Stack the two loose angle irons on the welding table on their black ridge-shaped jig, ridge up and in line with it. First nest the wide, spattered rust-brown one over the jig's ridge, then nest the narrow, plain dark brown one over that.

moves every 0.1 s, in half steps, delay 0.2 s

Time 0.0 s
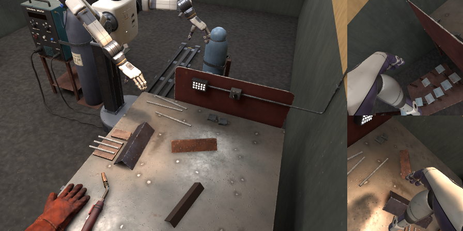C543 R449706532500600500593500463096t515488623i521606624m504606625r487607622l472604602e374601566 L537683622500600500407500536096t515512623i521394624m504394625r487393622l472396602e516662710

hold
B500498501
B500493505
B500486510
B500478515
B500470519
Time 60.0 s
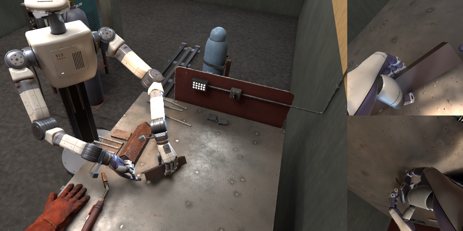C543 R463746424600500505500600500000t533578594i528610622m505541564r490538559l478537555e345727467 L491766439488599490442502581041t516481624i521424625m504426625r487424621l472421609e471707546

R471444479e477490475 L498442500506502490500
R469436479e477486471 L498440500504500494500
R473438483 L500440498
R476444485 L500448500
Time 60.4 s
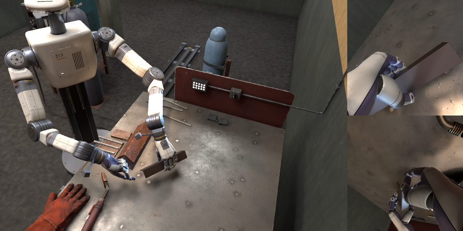C543 R456737419600500505500600500000t533578594i529610622m505541564r490538559l478537555e341726463 L490756439497600496443502582041t516481624i521424625m504426625r487424621l472421609e473703544

R482460489 L500460502
R488472494 L500472502
R494486498
hold
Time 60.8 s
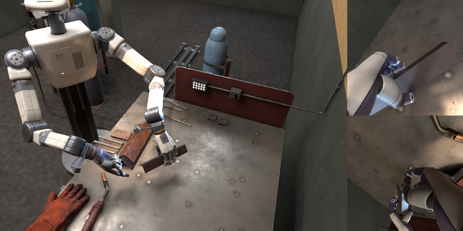C543 R451726416600500505500600500000t533578594i529610622m505541564r490538559l478537555e338723458 L490746439498600496443502582041t516481624i521424625m504426625r487424621l472421609e475699544

L498496500
Lt499488498i500507499l500502500
hold
hold
L500494500
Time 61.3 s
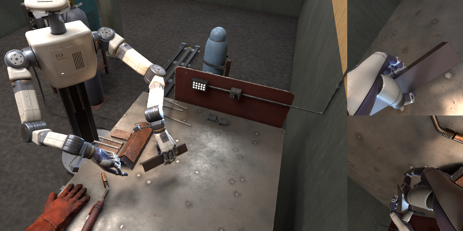C543 R451724415600500505500600500000t533578594i529610622m505541564r490538559l478537555e338723458 L490744439498600496443502582040t516481624i521424625m504426625r487424621l472421609e475699544

hold
L500492502
L498494502
hold
hold
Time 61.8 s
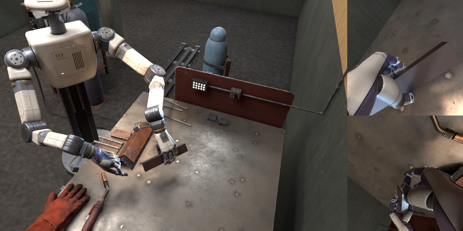C543 R451724415600500505500600500000t533578594i529610622m505541564r490538559l478537555e338723458 L490744439498600496443502582040t516481624i521425625m504426625r487424621l472421609e475699544

L492494508502496498500
L483492517502492498500e508496512
L471492529502488500500
L463490541502484498500
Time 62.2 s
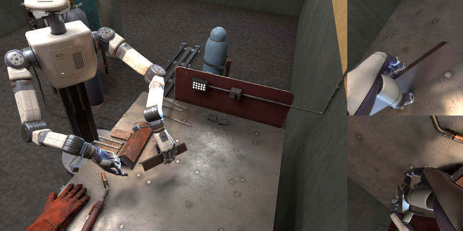C543 R451724415600500505500600500000t533578594i529610622m505541564r490538559l478537555e338723458 L489744440498600497441501581040t516481624i521425625m504426625r487424621l472421609e475699544

L448490554502478498500
L438490564502472498500
L432490572502468498500t498489499r501503500l501502500
L430490574504468498500e499516520
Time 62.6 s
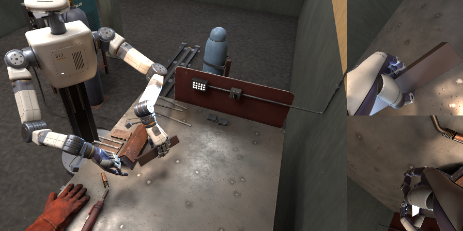C543 R451724415600500506500600500000t533578594i529610622m505541564r490538559l478537555e338723458 L480743449500600498431502572040t516481624i521425625m504426625r487424621l472421609e477700550

R500498500 L428494576504468498500e496516512
L428496574504468498500e492520506
L432502572506468498500e486524502
L436506566506470500500t500487498i500506500l500502500e482526497
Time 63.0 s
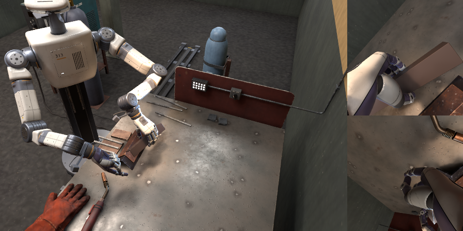C543 R451724415600500505500600500000t533578594i529610622m505541564r490538559l478537555e338723458 L466742465502600499416502554041t515481624i521425625m504426625r488423622l473422609e477705555

L446516554504476500500e482528499
L457526543504482498500e482528499
L471532529504488498500e484524502
L481536517502492500500e488520506
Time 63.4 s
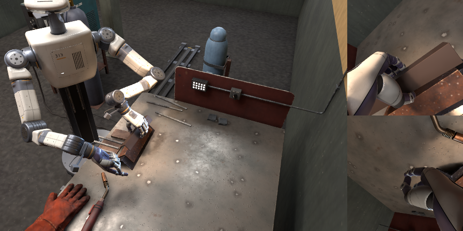C543 R451724415600500505500600500000t533578594i529610622m505541564r490538559l478537555e338723458 L454744477502600501407502536041t515481624i521424625m504426625r488423622l473422609e473710556

L492538510e492516508
L496536504e494512508
L500528500502500500500e496508506
L500522500e496506504
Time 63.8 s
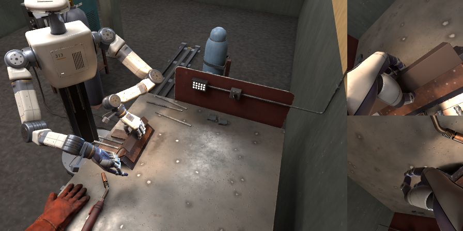C543 R451724415600500505500600500000t533578594i529610622m505541564r490538559l478537555e338723458 L450752481503600502405502532041t515481624i521424625m504426625r488423622l473422609e471715557

L500516500e498504504
L500512500e498504504
L500508500e500504502
L498506500e500502502
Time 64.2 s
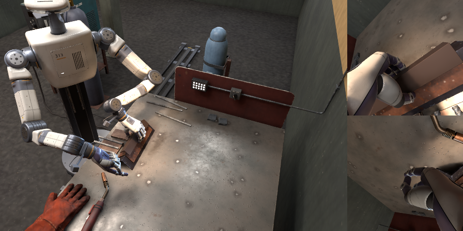C543 R451724415600500505500600500000t533578594i529610622m505541564r490538559l478537555e338723458 L450758481502600503405501532041t515481624i521424625m504426625r488423622l473422609e469716558

L500504502
hold
hold
Lt500487498l499502500
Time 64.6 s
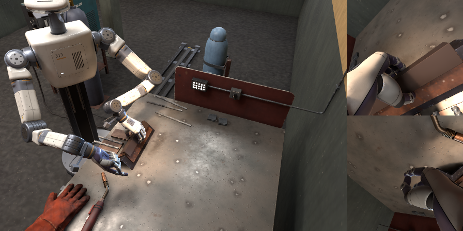C543 R451724415600500505500600500000t533578594i529610622m505541564r490538559l478537555e338723458 L450759481503600502405502532041t515481624i521424625m504426625r488423622l473422609e469717558

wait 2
L500504500t500494499i500503500m500501500r500502500l500501500
L500506500t499500500i500501500m500501500r500499500l501500500
Lt500502500i500498500m500498500r500498500l501497500
L498506500t500503500i500496500m500496500r500496500
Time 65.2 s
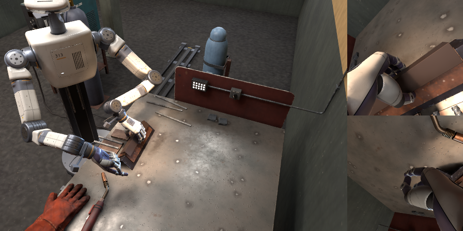C543 R451724415600500505500600500000t533578594i529610622m505541564r490538559l478537555e338723458 L450760481503600503405502532042t515481624i521424625m504425625r488424622l472423609e469717558

Lt500508500i500490500m500489501r500491500l500489500
L500502500t500514499i500483499m500483500r500484499l500488499
L500502500t500515499i500484499m500483500l500491499
Lt500507500i500493500m500493500r500493499
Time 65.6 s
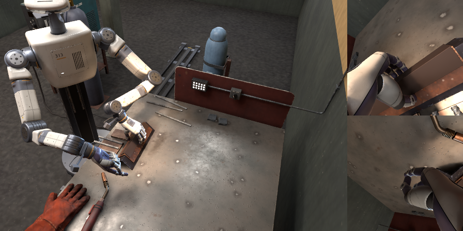C543 R451724415600500505500600500000t533578594i529610622m505541564r490538559l478537555e338723458 L450761481503600503405502532055t515488625i521419626m504419625r488418622l473418609e469717558

L500498500i500501500m500501500r500501500
L500490500t500497500r500502500
L502480500t500498500
L504470500i500501500
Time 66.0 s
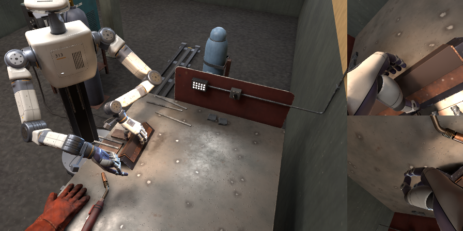C543 R451724415600500505500600500000t533578594i529610622m505541564r490538559l478537555e338723458 L450761481503600503405502532080t515500624i521406625m504406625r488406621l473409608e469718558

L508456500
L512444498
L518434497e520470491
L522428497
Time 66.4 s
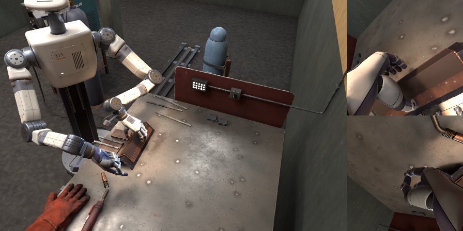C543 R451724415600500505500600500000t533578594i529610622m505541564r490538559l478537555e338723458 L451755481503600503405502532076t515498624i521408625m504408625r488407621l473409608e470716558

L526420495
L526420495e526450487
L524428497e534434489
L522438499e532434491
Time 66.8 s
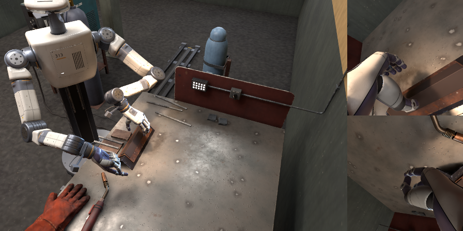C543 R451724415600500505500600500000t533578594i529610622m505541564r490538559l478537555e338723458 L455742480503600503405502532076t515498624i521408625m504408625r488407621l473409608e474709556

L516456498e522452495
L510472498e512470496
L504486498
hold
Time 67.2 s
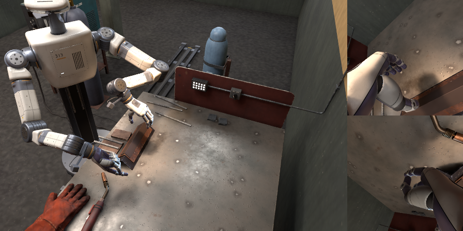C543 R451724416600500505500600500000t533578594i529610622m505541564r490538559l478537555e338723458 L460727480503600503405502532076t515498624i521408625m504408625r488407621l473409608e480697554

L500500500
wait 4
L500502498
hold
hold
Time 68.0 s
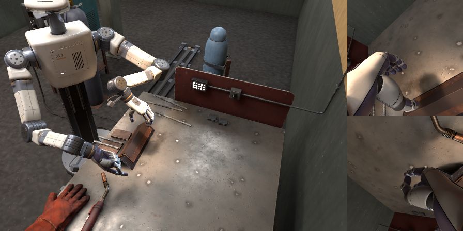C543 R451724415600500505500600500000t533578594i529610622m505541564r490538559l478537555e338723458 L460725479503600503405502532076t515498624i521408625m504408625r488407621l473409608e481695554

hold
hold
hold
hold
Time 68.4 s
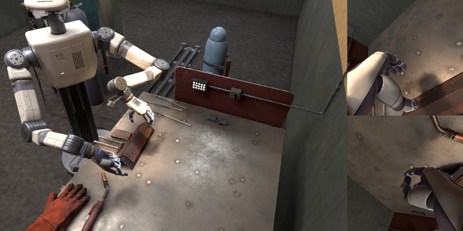C543 R451724415600500505500600500000t533578594i529610622m505541564r490538559l478537555e338723458 L461725479503600503405502532076t515498624i521408625m504408625r488407621l473409608e481695553

hold
hold
hold
hold
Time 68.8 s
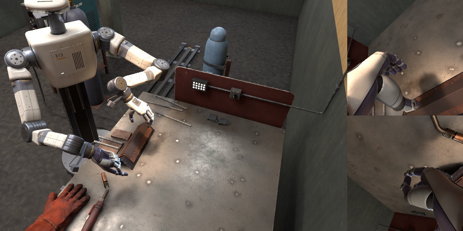C543 R451724415600500505500600500000t533578594i529610622m505541564r490538559l478537555e338723458 L460725479503600503405502532076t515498624i521408625m504408625r488407621l473409608e481695553

done
